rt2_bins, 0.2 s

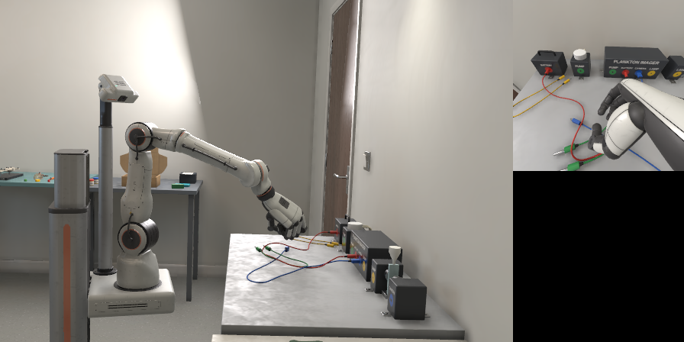R 577 -94 79, 8 51 -85, 87 -46 -19, 10, tips 24 44 155, 25 90 157, 9 61 105, -14 57 93, -31 56 84. Base. Camera 13 -1872 507, 24 96 -11, 97 -24 3

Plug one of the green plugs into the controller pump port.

0 115 140 129 128 129 156 236 128 128 128 128 128 128 128 128 128 128 128 128 128 128 128 128 128 128
